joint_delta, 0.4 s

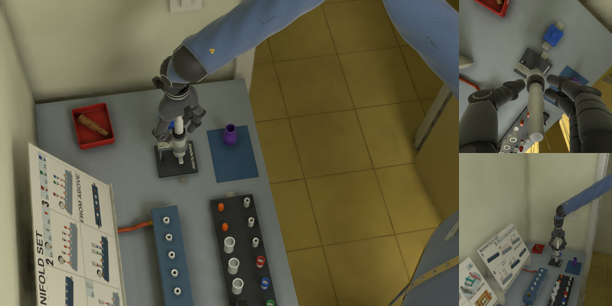R joints 122 11 -145 91 -42 30 -81, 856 -100 959, 0 -1 -100, -36 -93 1, 39, tips 0 -31 177, 15 30 178, -15 30 178. Torso joints 689. Base. Camera 364 720 2558, 19 -45 -87, -88 -47 5

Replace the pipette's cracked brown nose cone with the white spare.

R506494486504519502074499t500500500i500500501m500500500
